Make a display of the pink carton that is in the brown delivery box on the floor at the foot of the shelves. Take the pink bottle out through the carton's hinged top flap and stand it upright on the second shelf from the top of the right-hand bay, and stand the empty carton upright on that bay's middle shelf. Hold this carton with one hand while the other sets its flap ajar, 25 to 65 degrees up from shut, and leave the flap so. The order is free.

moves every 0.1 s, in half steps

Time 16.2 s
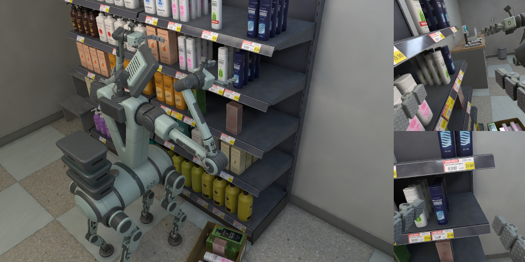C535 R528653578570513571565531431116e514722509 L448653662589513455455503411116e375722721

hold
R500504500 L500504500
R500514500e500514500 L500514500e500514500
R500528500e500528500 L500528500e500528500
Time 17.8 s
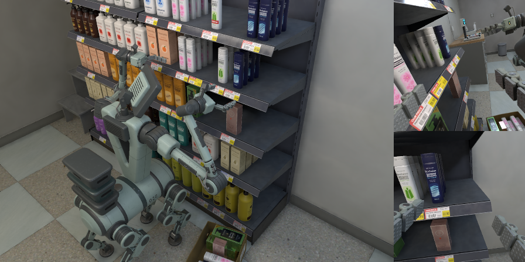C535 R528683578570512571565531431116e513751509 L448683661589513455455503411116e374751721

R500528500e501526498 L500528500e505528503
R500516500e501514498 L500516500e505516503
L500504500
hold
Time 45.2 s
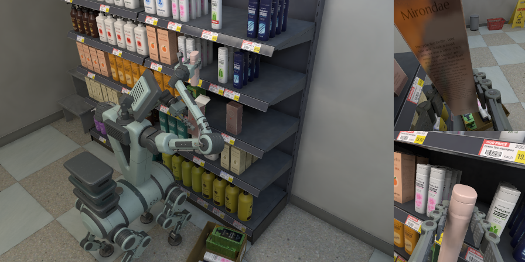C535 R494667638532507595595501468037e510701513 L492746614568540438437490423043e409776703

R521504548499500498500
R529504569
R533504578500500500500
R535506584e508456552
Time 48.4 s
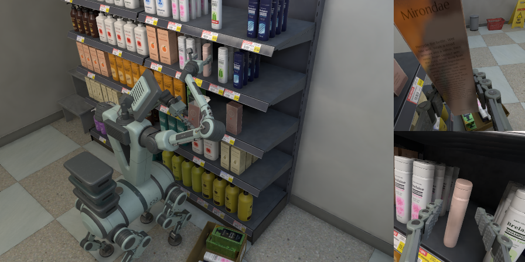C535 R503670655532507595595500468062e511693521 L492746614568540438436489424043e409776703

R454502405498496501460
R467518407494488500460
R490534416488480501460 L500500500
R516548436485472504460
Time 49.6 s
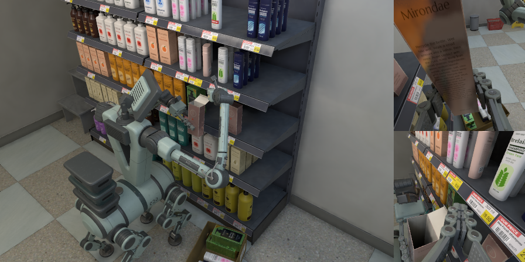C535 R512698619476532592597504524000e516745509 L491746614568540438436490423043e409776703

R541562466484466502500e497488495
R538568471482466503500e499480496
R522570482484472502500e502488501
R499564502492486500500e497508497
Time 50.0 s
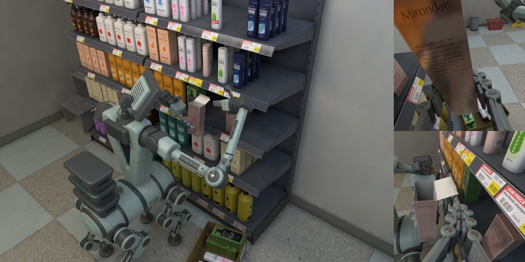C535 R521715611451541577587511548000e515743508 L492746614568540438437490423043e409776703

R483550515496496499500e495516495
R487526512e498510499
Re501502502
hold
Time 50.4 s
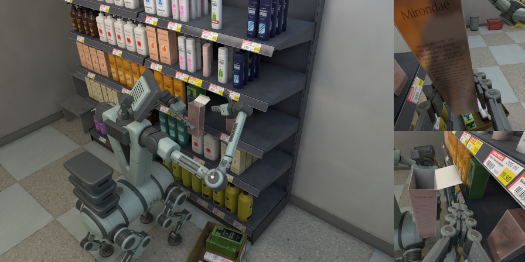C535 R518721613450543575586512550000e515746508 L491746614568540438436489423043e409776703

hold
R482500517
R466498534
R469490539498500501500
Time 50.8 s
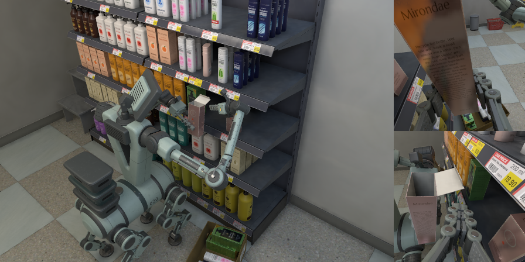C535 R515721617450543575586512550000e515744508 L491746614568540438436489423043e409776703

R485480537 L500500500
R497466528
R504454514
R499450496
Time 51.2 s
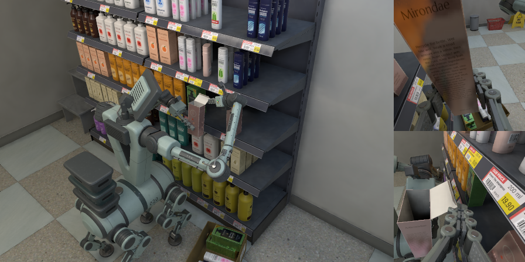C535 R513714623450544575586513550000e517732510 L492746614568540438436490423043e409776703

R488452485
R481460476
R475470469
R475482467
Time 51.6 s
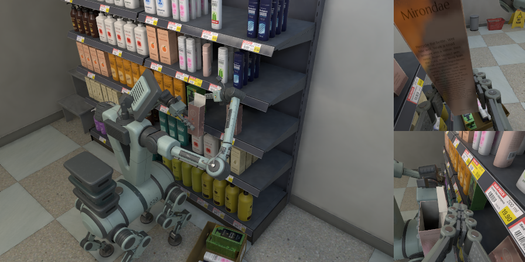C535 R509706618450543575586513550000e517732510 L491746614568540438436490424043e409776703

R476494471
R479502477
R485504483
R493502489
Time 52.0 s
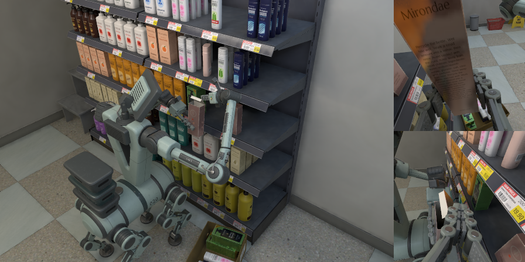C535 R505705613450543575586513549000e516738509 L491746614568540438436489424043e409776703

R501498496
R515490494
R528482488
R544482470
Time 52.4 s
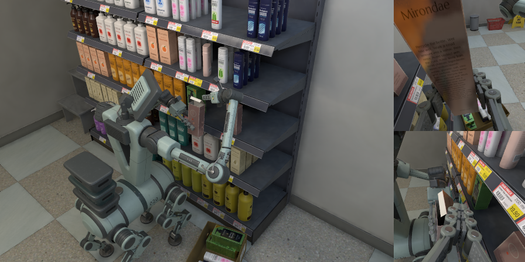C535 R508703611450543575586513550000e516737509 L491746614568540438436490423043e409776703

R552486455
R548490456
R537492467
R520496482
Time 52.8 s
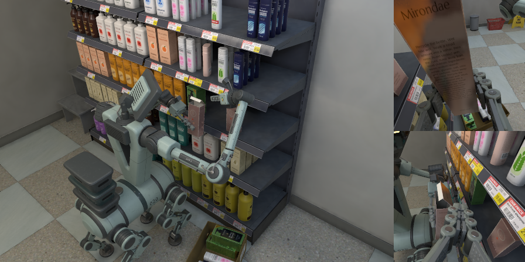C535 R518700602450543575586513550000e516737509 L491746614568540438436489424043e409776703

hold
hold
hold
R502496485 L505508519504490499500
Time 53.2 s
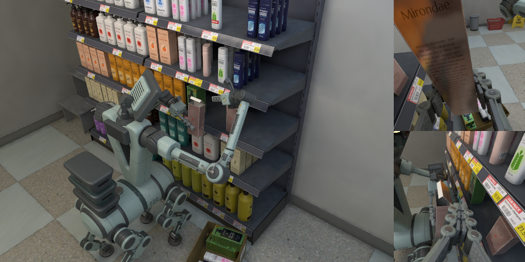C535 R519700601450543575586513550000e516737509 L492746614568540439437490423043e409776703

R505494465500500500540 L511516541505480497500
R509492448500500500540 L517522555505472497500
R511492441500498500540 L520526565507468496500
R510492445500498500540 L520528567509466495500
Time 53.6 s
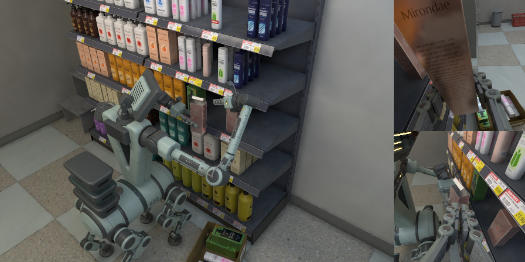C535 R521698590450543575586513550008e516741509 L495751627581541457455496411043e403778705

R506494459500500500540 L521528569507464496500
R503496479498500501540 L527526569507464494500
R500498494498500501540 L534522572507466496500
R500500500500500500539 L545518569504468499500
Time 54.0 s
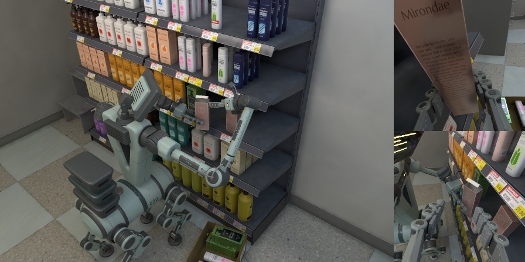C535 R521698586450543575586513550063e516742509 L502757643590539482480501402043e399782704

L555512564502470499500
L562508560502470499500
L565504555501472498500
L564504553502474499500
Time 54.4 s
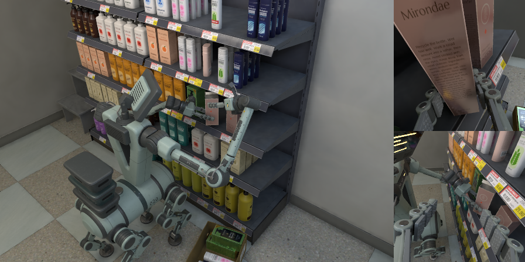C535 R521698586450543575586513550080e516742509 L516759656592539502501502400043e405783701

L557508549500478500500
L537510529500486500500
L515512510499494498500
L502516501
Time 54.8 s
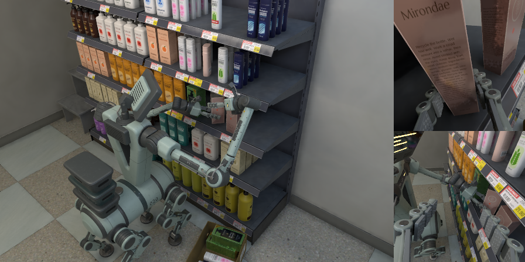C535 R521698586450543575586513550080e516742509 L522761661591539510510502401043e409783698

L500516500500500500500
L500508500
hold
hold
L500502500500500500525
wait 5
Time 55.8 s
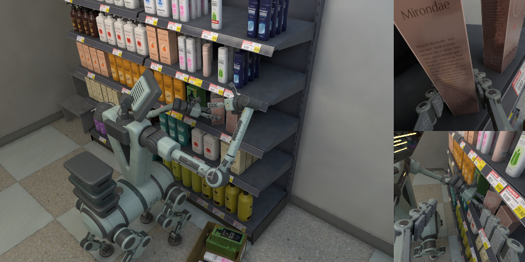C535 R521698586450543575586513550080e516742509 L522763661592539510511502401043e408784698

hold
hold
hold
hold
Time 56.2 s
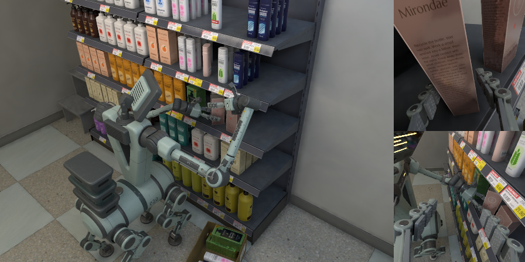C535 R521698586450543575586513550080e516742509 L523763661591539510511502401061e408784698

hold
hold
L489496499
L468486496
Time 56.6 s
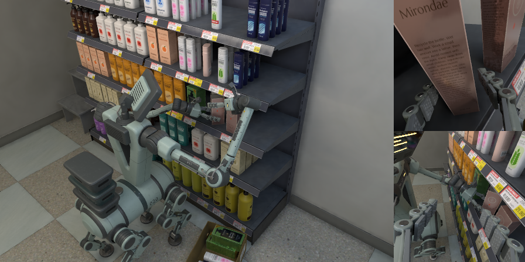C535 R521698586450543575586513550080e516742509 L522763661592539510511502401068e408784698

L447476494
L431468490e477490523
L424464481500504500512
L427458468501512502500
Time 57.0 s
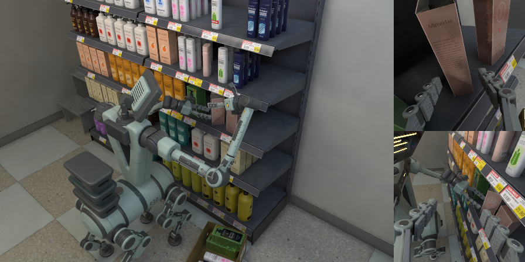C535 R521698586450543575586513550080e516742509 L507756659592539509509502400068e403783702

L435452458501518502500
L439452450500522500500
L448456452500522500500
L458462460500520500500
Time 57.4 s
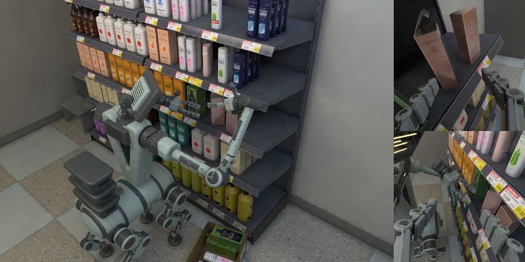C535 R521698586450543575586513550080e516742509 L495747650592539498496502400079e402778705

L472474472500514500500
L488488487
hold
hold
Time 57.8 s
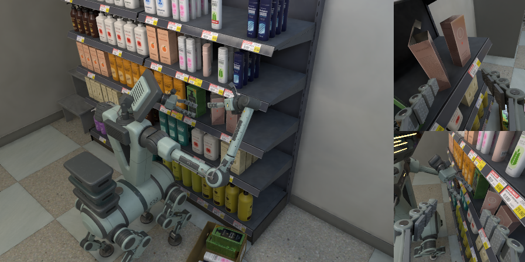C535 R521698586450543575586513550080e516742509 L490743645592539490489502401080e403776706

hold
hold
hold
hold
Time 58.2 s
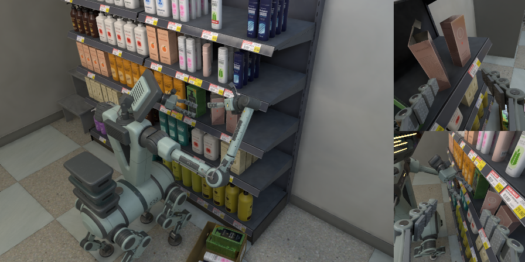C535 R521698586450543575586513550080e516742509 L490743645592539490489502401080e403776706

hold
hold
hold
hold
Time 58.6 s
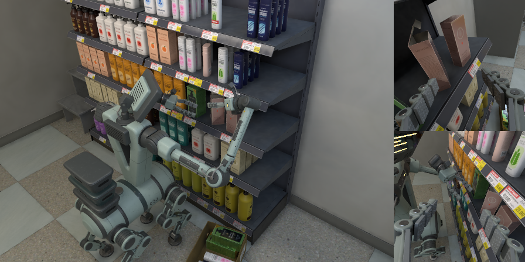C535 R521698586450543575586513550080e516742509 L490743645592539490489502401080e403776706

done
